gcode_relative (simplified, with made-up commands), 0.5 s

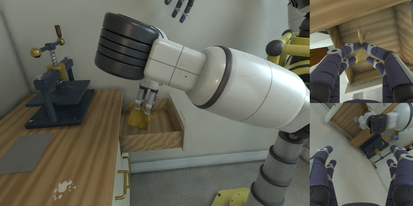R 654 87 1360, 39 42 -82, -20 91 37, 202, tips 29 -117 235, 29 116 235, -29 116 235, -29 -116 235. L 677 301 865, 23 12 -97, 45 -89 -1, 1, tips 29 14 235, 29 -12 236, -29 -34 235, -29 33 235. Camera 82 948 1350, 56 -69 -46, -78 -62 -1

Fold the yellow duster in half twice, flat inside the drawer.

T2 G91 G1 X-1.4 Y-1.4 Z0.3 A1.1 B-3.0 C0.0 S0.1
